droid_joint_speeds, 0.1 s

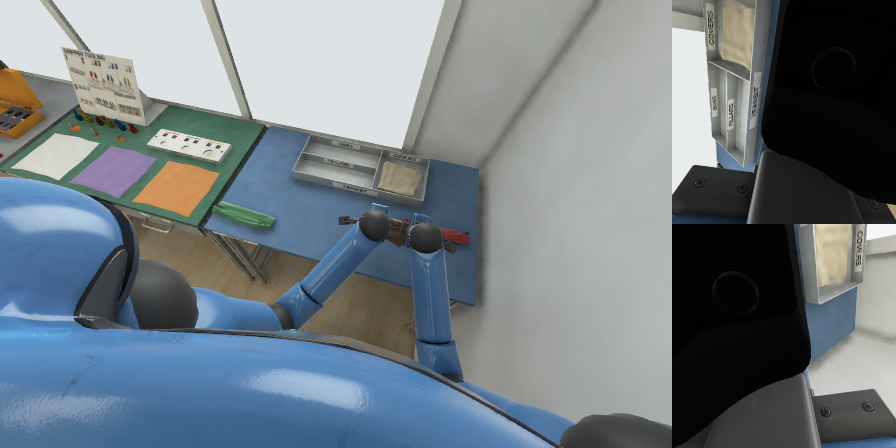R joints -20 1 113 -12 -78 -71, 545 -96 209, 61 0 -79, 79 0 61, 6. L joints -31 6 107 -19 -80 -61, 545 21 210, 62 0 -78, -78 -1 -62, 7. Torso joints 808. Base. Camera 95 20 897, 49 15 -86, 29 -96 0

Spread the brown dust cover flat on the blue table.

[0.01, 0.03, -0.06, 0.01, 0.01, -0.01, 0.98, 0.02, 0.03, -0.06, 0.02, 0.02, -0.01, 0.94, 0.000, 0.034, 0.000, 0.00]
